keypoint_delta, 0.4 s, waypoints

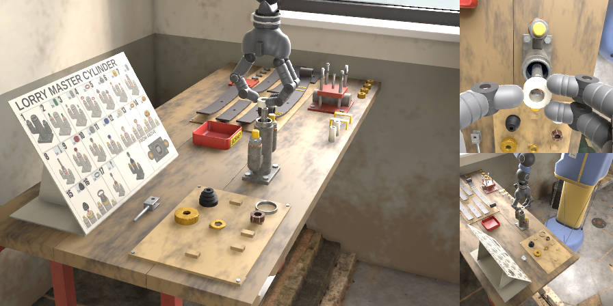R 88 442 1263, 1 100 2, 92 0 -39, 21, tips 0 -24 158, 15 19 160, -15 19 160. Base. Camera 629, 1 41 91, 100 -2 0

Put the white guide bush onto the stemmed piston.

R504503507513501494486501505t500503498i500498499m500498499 B500500500
